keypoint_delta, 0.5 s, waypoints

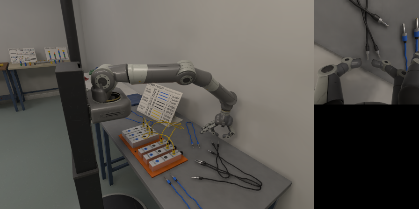R 451 686 1023, 0 100 0, -91 0 42, 24, tips 0 -24 158, 30 125 157, 0 23 160, -30 124 157. Base. Camera 1619, 1 41 91, 100 -3 0

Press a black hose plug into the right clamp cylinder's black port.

R513518469543499488460500516t500477515i500500500m500525518r500500500 B500500500
